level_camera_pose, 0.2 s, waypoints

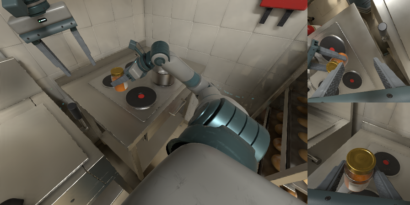R -178 353 493, -78 59 22, 26 -1 97, 69. L -259 219 381, 12 98 16, -85 18 -50, 79. Camera 492, 0 73 69, 100 0 0
R456588373422559522526499597069 L435555345512598516415518450079

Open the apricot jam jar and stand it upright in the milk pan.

R446590360419558508510500600051 L439559348506599508407509465079
